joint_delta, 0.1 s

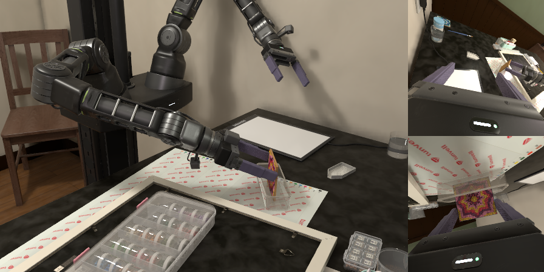R joints 55 71 63 90 140 -11 129, 728 -133 83, 69 61 -39, -67 74 0, 99. L joints 17 6 -4 126 85 29 67, 577 234 203, 75 -43 -50, -33 -90 28, 110. Torso joints 476. Camera 1194 -916 567, -60 69 -41, 75 66 0

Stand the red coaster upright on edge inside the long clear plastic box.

R501503501498499499498511
